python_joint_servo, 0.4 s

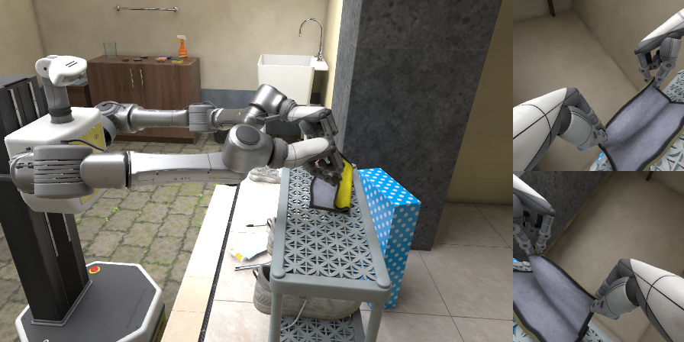R joints 105 69 -103 80 52 -14 65, 881 -331 589, 61 13 -78, 76 17 63, 0, tips 17 42 135, 18 55 136, 7 48 68, -11 47 60. L joints 95 14 -54 52 36 -42 44, 890 -152 589, 57 -28 -77, -69 36 -63, 0, tips 17 -41 135, 18 -54 135, 7 -48 68, -11 -46 60. Torso joints 482. Camera 750 -1083 972, -6 89 -45, 100 7 2
right.servo_j([1.831, 1.211, -1.805, 1.396, 0.900, -0.252, 1.135])
right.gripper.move(0.000)
right.move_thumb(0.017, 0.042, 0.135)
right.move_index(0.018, 0.055, 0.136)
right.move_middle(0.007, 0.048, 0.068)
right.move_ring(-0.011, 0.047, 0.060)
left.servo_j([1.657, 0.241, -0.942, 0.913, 0.627, -0.732, 0.770])
left.gripper.move(0.000)
left.move_thumb(0.017, -0.041, 0.135)
left.move_index(0.018, -0.054, 0.135)
left.move_middle(0.007, -0.048, 0.068)
left.move_ring(-0.011, -0.046, 0.060)
torso.move(0.482)

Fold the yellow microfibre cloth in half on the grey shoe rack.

right.servo_j([1.505, 1.294, -1.429, 1.533, 0.435, -0.319, 1.380])
right.gripper.move(0.001)
right.move_thumb(0.022, 0.079, 0.116)
right.move_index(0.026, 0.021, 0.116)
left.servo_j([1.502, 0.287, -0.910, 1.160, 0.352, -0.765, 0.953])
left.move_thumb(0.022, -0.076, 0.118)
left.move_index(0.025, -0.022, 0.117)
left.move_ring(-0.011, -0.046, 0.061)
